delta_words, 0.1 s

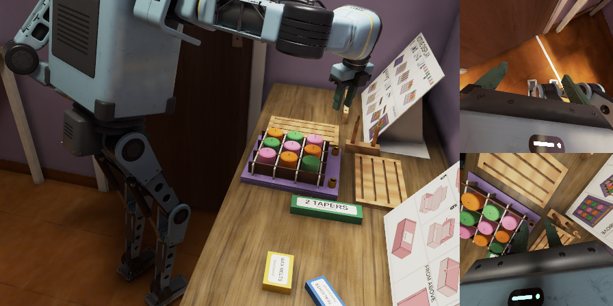R 337 484 1004, -4 100 9, 87 -1 50, 33. L -336 810 1375, 48 84 26, 57 -7 -82, 110. Base. Camera 1447, 2 55 83, 100 -3 0

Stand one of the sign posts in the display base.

R right 46 up 8 away 5 tipnear 4 tipright 3 L right 0 B500500500
